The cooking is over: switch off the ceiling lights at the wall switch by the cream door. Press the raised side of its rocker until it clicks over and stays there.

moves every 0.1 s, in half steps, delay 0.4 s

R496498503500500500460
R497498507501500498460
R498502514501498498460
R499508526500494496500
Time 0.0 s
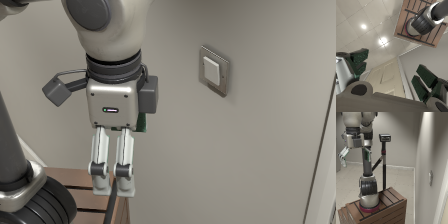C539 R483628387500600500510500600112

R498514541502492492500
R498522559503488488460
R499528575504486487460
R501534589506484483460
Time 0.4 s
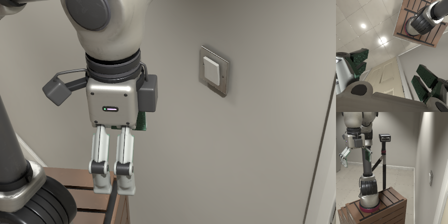C539 R483629389501600501509499600110

R502538598507482481460
R503540604507480481460
R505540605507478481460
R506538603508478479464
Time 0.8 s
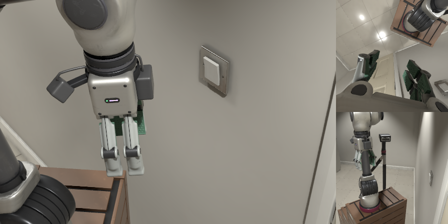C539 R484635402509600503499497600072

R509538602508480479500
R512540604510480480500
R516540605510480480500
R516538605510478480500
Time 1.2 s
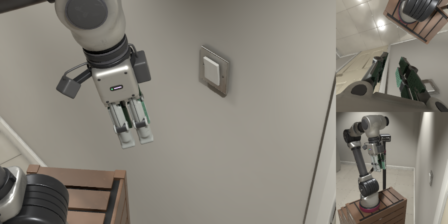C539 R485645424521597508484495599032

R519536604510478480500
R523536604509478482500
R528536602509478482500
R533536602510480480500
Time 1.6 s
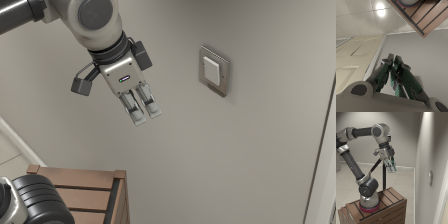C539 R488654447532593516469494595000

R538534600508480479500
R544530592507480481500
R547526582508480484500
R545520568507484486500
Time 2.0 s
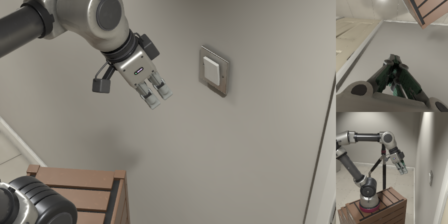C539 R494662469541587526454495588000

R539512552506486487500
R530506534505490489500
R521502521503494493500
R510500511
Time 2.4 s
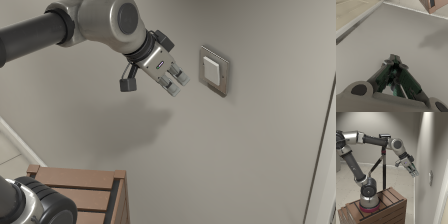C539 R503669488547581536441498581000

hold
hold
R498496499501500498500
hold
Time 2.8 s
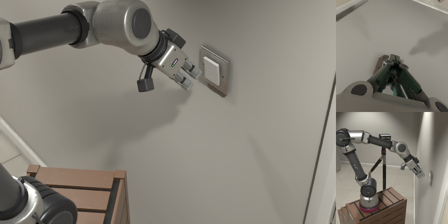C539 R510671495549577541436500577000

R499498502
R502498505
R506496505
R506496505
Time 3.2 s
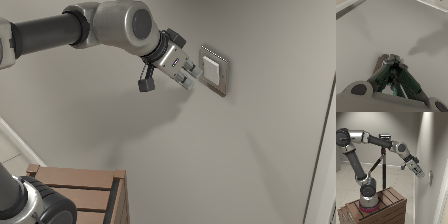C539 R510671495549577541436500577000

R506496505
R505496507
R505496507
R506498505
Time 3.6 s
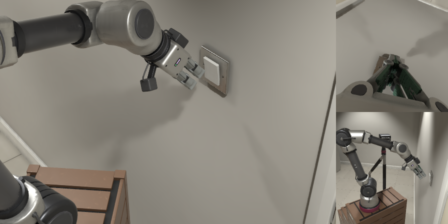C539 R511671495549577541436500577000

R506498505
R505496507
R505496507
R505498507
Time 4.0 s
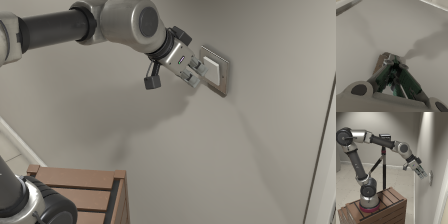C539 R513671497549577541436500577000

R505498507
R505496507
R504496506
R504498506
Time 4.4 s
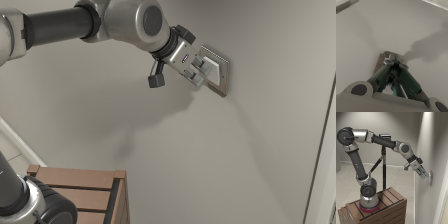C539 R515671498549577541436500577000

R504498506
R497498501
hold
hold
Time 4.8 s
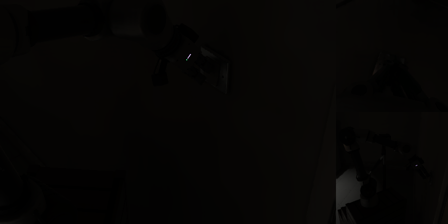C539 R516671499549577541436500577000

hold
hold
hold
R487496494
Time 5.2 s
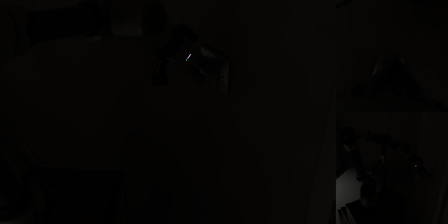C539 R516671499549577541436500577000

R477494484500500500540
R464484474500500500540
R458474467498500499540
R453462464498500499540
R451456463500500500540
R454452467500500500540
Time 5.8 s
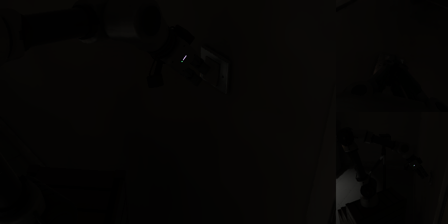C539 R513670497549577541436500577000

R459452469499500502540
R466458475499500502540
R471466482499500502540
R481478489500500500540
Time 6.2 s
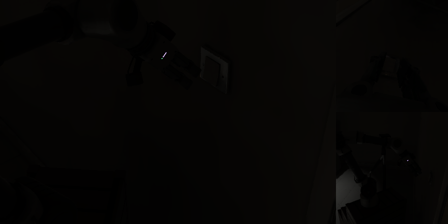C539 R503662488550576541436500577040

R487484494500500500534
hold
hold
hold
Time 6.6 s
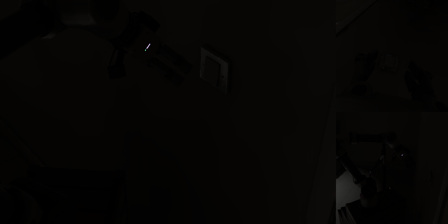C539 R497654483550576541436500577089

hold
hold
hold
R494496504
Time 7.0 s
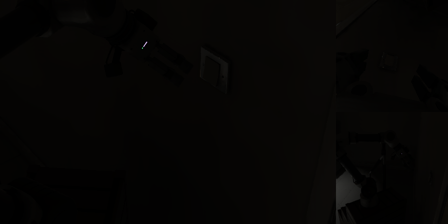C539 R496653482550576541436500577112

hold
R496496503
hold
hold
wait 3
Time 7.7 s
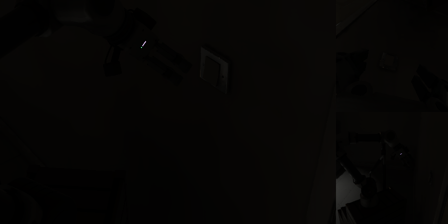C539 R495653483550576541436500577112

hold
hold
hold
hold
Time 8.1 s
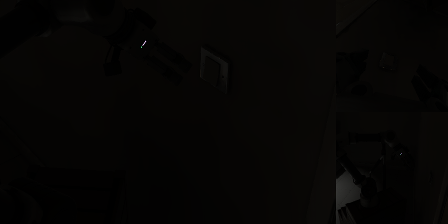C539 R496653483550576541436500577112

hold
hold
hold
hold
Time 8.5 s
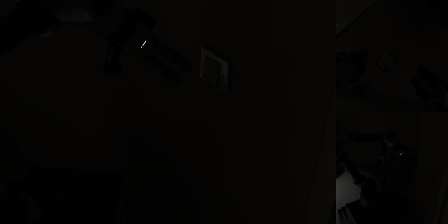C539 R496653483550576541436500577112

done
